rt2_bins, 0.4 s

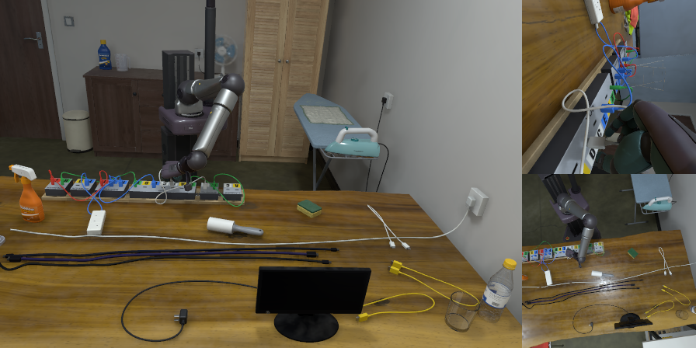R 340 -189 842, -62 28 -73, -44 -90 3, 14, tips 15 27 125, 15 67 126, 7 43 74, -10 40 65, -21 39 59. Base. Camera 1844 -671 1647, -76 48 -43, 50 86 7

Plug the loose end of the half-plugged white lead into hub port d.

0 126 128 133 122 106 130 221 128 128 128 128 128 128 128 128 128 128 128 128 128 128 128 128 128 128
